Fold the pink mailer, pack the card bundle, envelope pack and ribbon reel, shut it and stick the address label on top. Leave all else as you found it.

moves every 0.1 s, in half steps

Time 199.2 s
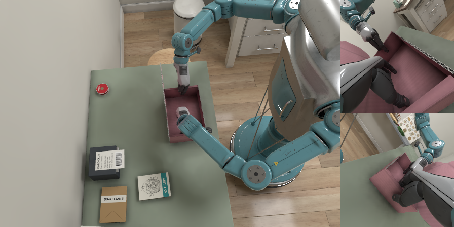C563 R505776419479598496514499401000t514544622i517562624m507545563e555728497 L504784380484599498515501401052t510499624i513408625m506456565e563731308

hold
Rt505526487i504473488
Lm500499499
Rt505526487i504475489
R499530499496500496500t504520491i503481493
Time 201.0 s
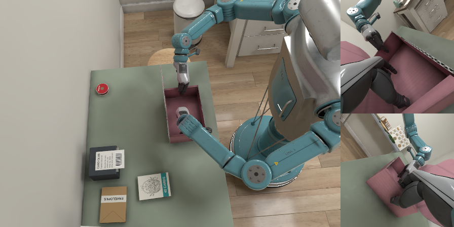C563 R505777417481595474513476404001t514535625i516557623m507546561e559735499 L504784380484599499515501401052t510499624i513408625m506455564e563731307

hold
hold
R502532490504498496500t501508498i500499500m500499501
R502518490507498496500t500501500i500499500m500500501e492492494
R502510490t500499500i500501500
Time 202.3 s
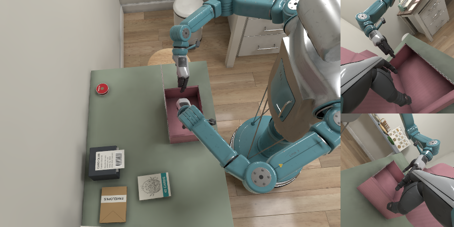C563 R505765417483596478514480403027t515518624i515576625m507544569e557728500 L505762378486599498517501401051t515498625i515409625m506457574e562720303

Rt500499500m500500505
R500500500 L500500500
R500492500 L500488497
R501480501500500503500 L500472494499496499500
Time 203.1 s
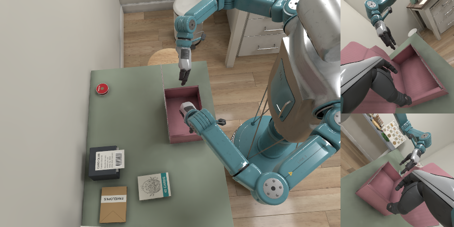C563 R507756421483596480502480402027t515518624i515575625m507544574e559723505 L510755370489599497534501406051t515499625i515409625m506457574e567716294

R520490539505534490500 L537492438503462494500
R520494539503534489500 L537492438503464494500
R520494539503534489500 L536492436503464494500e557486447
R520494539505534490500 L536494436503464494500e558484451
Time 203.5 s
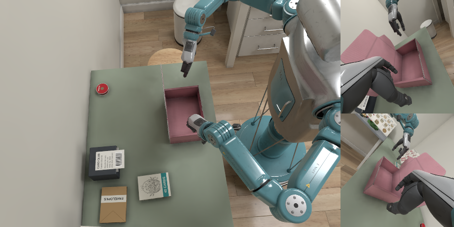C563 R512754430486598488473485405027t515518624i515575625m507544574e566720514 L519753354494600497561502421051t515499625i515409625m506457574e579714282

R520494539505534490500 L537492438504462493500
R521496540505534490500 L537494438504462493500
R521494540505534490500 L537492438503464494500
R520494539503534489500 L537492438502464493500
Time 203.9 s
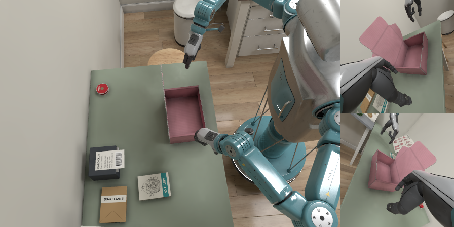C563 R516752439491599494449490415027t515518624i515575625m507544574e573716521 L528751341498600500581501441051t515499625i515409625m506457574e593712273

R520494539503534489500 L527494453502472496500
R520494539505534490500 L512498478
R518494540505534490500
R518494540505534490500e525482515 L499502501
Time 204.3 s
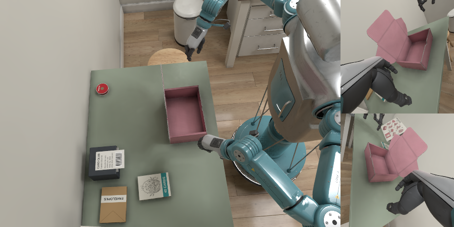C563 R520751447496600498430496428027t515518624i515575625m507544574e579714525 L531750336499600500586501449051t515499625i515409625m506457574e600711270

R516494529503526492500
R508496512502512496500
R500502503
hold
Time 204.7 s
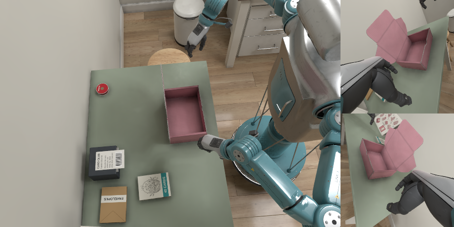C563 R522750451500600500422500437027t515518624i515575625m507544574e581712526 L531750336500600500586500449051t515499625i515409625m506457574e600710270

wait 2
R501500499
R503498500
R503498500
hold
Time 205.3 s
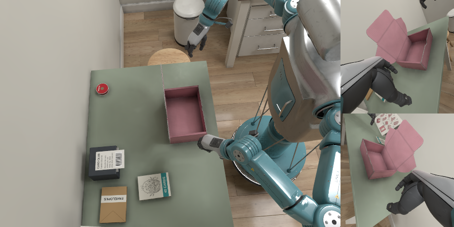C563 R523750451500600500422500437027t515518624i515575625m507544574e582712526 L530750336500600500586500449051t515499625i515409625m506457574e599710270

hold
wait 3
L526500473
L550500445
L563500433
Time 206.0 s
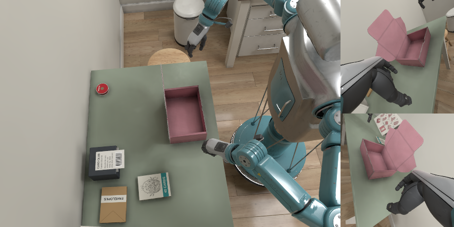C563 R523750451500600500422500437027t515518624i515575625m507544574e581712526 L536750331499600500586500449051t515499625i515408625m506457574e608709267

L557500438
L534500463
L512500489
hold
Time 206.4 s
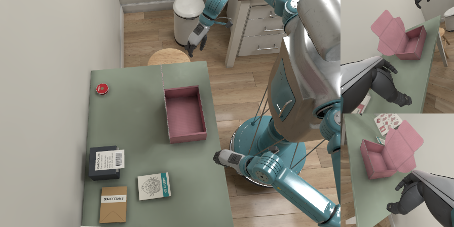C563 R523750451500600500422500437027t515518624i515575625m507544574e582712526 L544750322499600500586501448051t515499625i515408625m506457574e621707265

R500500500
B500501499
B504507490
B512518474
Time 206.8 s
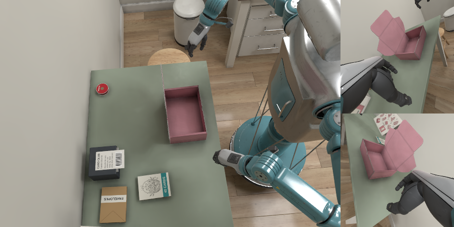C563 R523750451500600500422500437027t515518624i515575625m507544574e583712526 L544750323499600500586500448051t515499625i515408625m506457574e619707264

B520529457
L496504496 B526537446
B529540441
B527538443
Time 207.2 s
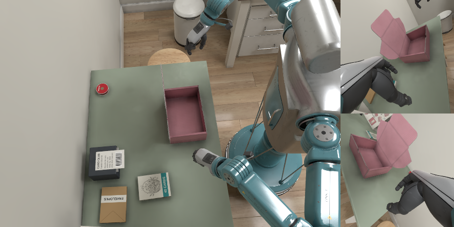C563 R522750454500600500413500451027t515518624i515575625m507544574e593712518 L521750324500600500576500435051t515499625i515408625m506457574e588707254

B522532452
B515523467
B507510485
hold
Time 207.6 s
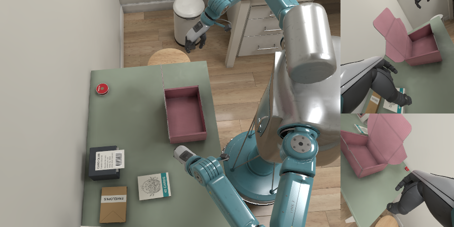C563 R521750455500600500408500461027t515518624i515575625m507544574e599712512 L507751326500600500569500427051t515499625i515408625m506457574e565707250

hold
hold
hold
hold
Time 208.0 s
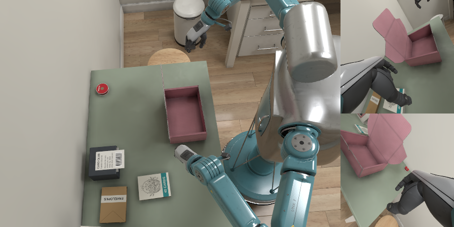C563 R522750456500600500408500460027t515518624i515575625m507544574e599712513 L507750326500600500569500427051t515499625i515408625m506457574e566707250

hold
hold
hold
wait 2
L524500502
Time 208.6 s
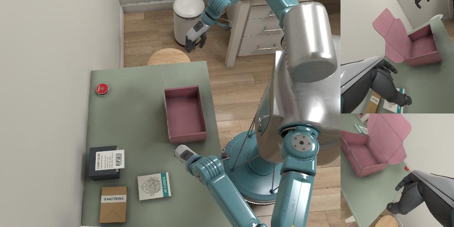C563 R522750456500600500408500460027t515518624i515575625m507544574e599712513 L508750327500600500569500427051t515499625i515408625m506457574e566707250

L542500504
L532500502
L511500500
hold
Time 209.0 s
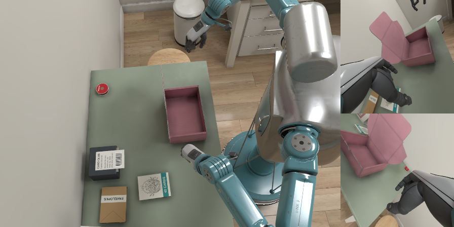C563 R522750456500600500408500460027t515518624i515575625m507544574e599712513 L513750327499600500569500427051t515499625i515408625m506457574e570707249

hold
Li500499500
Lt500504500i500493499m500499505
Lt499516497i502481494m498488524
Lt499528491i504474490m497454540
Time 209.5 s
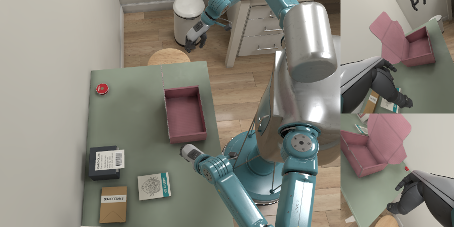C563 R522750456500600500408500460027t515518624i515575625m507544574e599712513 L513750327500600500569500427068t515507624i516397622m506452589e570707249

Lt500530485i506469483m498423530
Lt501522486i504479487m500424510
Lt500512490i502488491
Lt500505495
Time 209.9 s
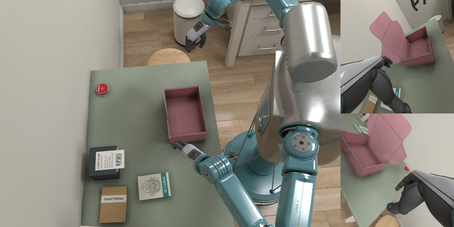C563 R522750456500600500408500460027t515518624i515575625m507544574e599712513 L513750327500600500569500427096t515535609i521371608m504372610e570707249

Lt500503497m500495497
L502500496500502500500t500498502i500503503m500503503
L515500469500514500500t500489508i500508508m500509508
L519500444500526500500t500488509i500512510m500512510
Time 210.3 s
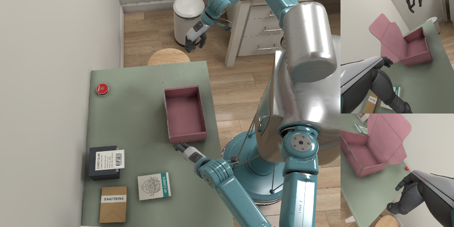C563 R521750456500600500408500460027t515518624i515575625m507544574e599712513 L514750325500600500565500424096t515533610i521373610m504373612e573706248

L485500449500532500500t500489507i500513510m500513509
L440500468500532500500t500493504i500508505m500508505
L413506483499532499500i500507504m500506503
L404510488499532499500t500497501m500504502
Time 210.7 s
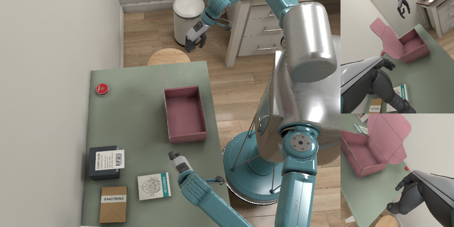C563 R522750456500600500408500460027t515518624i515575625m507544574e599712513 L502751316500600500543500410096t515521618i521386620m504386621e569707249

L406520490500532500500t500497502
L407530491499532501500t500501500i500503502
L408540490499530501500t500500499i500505502m500503501
L413546491499528501500t500502499i501500500m500500501e423520555
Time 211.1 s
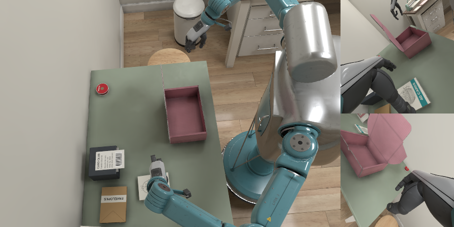C563 R522750456500600500408500460027t515518624i515575625m507544574e599712513 L485757314501600500523500403096t515520619i521390622m504389622e550713258

L434562494499522501500t500498501e437518550
L456570494500514503500
L479550495499506501500
hold
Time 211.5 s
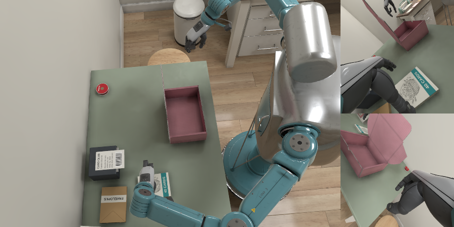C563 R522750456500600500408500460027t515518624i515575625m507544574e599712513 L474769313501600501512500401096t515518620i522389621m504388623e540717267

hold
hold
hold
hold
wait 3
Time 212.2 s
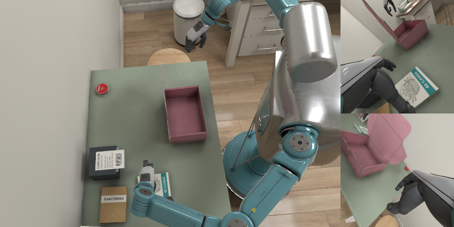C563 R522750456500600500408500460027t515518624i515575625m507544574e599712513 L474769313500600500512500401096t515518620i522389621m504388623e540717267

L504524499
L509548497
L507560496
L503556497
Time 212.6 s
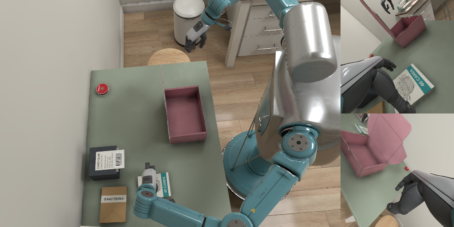C563 R522750456500600500408500460027t515518624i515575625m507544574e599712513 L475776312501600500512500401096t515518620i522389621m504388623e541720266

L500542500
L500526500
L500516500
L500510500
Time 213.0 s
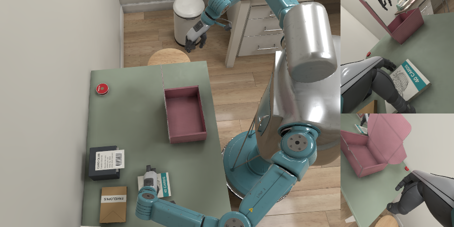C563 R522750456500600500408500460027t515518624i515575625m507544574e599712513 L475784312500600500512500401096t515518620i522389621m504388623e541723267

hold
hold
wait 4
Lt500495503i500505503m500506503
hold
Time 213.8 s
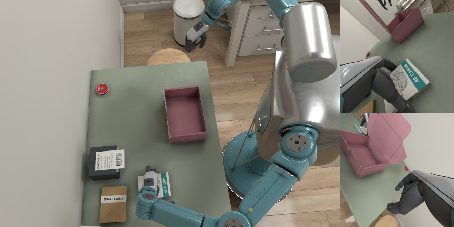C563 R522750456500600500408500460027t515518624i515575625m507544574e599712513 L475785312500600500512500401096t515516621i522390622m504391624e541723268

Lt500495503i500506503m500506502
Lt500494502i500507502m500506500
Lt500495502
Lm500505500
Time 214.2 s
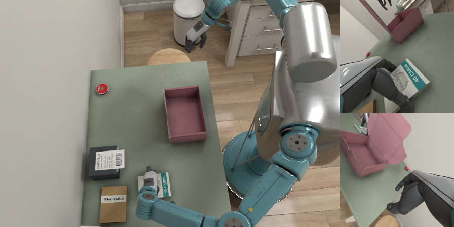C563 R522750456500600500408500460027t515518624i515575625m507544574e599712513 L475785312500600500512500401096t515510624i521398625m505398625e541723268

Li500506500m500506500
Lt500499500i500507500m500506500
Lt500498500i500502500m500501500
Lt500492502i500501501m500500501
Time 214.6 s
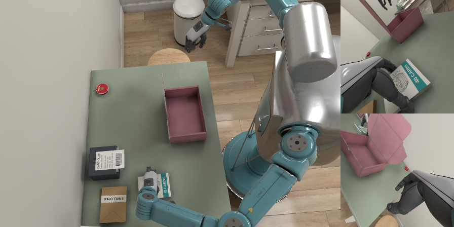C563 R522750456500600500408500460027t515518624i515575625m507544574e599712513 L475785312500600500512500401094t515510623i521401625m505401625e541723268

Lt500486504i499503502m500501501
Lt500485503i499508502m500504500
Lt500487503m500505500
hold
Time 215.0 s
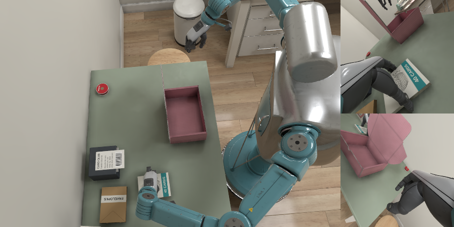C563 R522750456500600500408500460027t515518624i515575625m507544574e599712513 L475785312500600500512500401093t515509624i521400625m505400625e541723267

hold
L500488500
L500470500
L500440500501498501500
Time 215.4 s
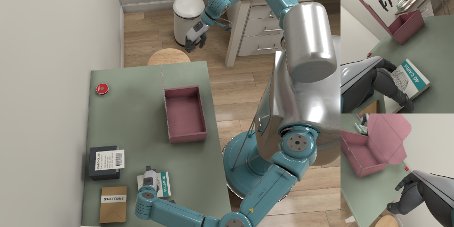C563 R522750456500600500408500460027t515518624i515575625m507544574e599712513 L475780312500600500512500401093t515508624i521400625m504400625e541722267

L500416500
L500400500e500462492
L500404500e500462494
L500440500
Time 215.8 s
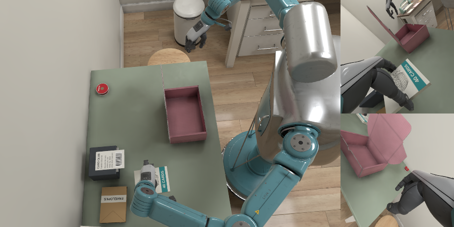C563 R522750456500600500408500460027t515518624i515575625m507544574e599712513 L475761312500600500513500401093t515508624i521400625m504400625e542714265

hold
L499498501
hold
hold
hold
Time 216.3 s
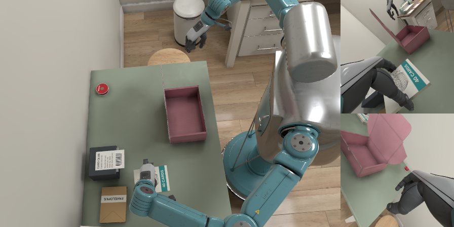C563 R522750456500600500408500460027t515518624i515575625m507544574e599712513 L475760312500600500513500401093t515508624i521400625m504400625e542714265

hold
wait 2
L539494524500484500500
L578490548500468500500
L596490553500462500500
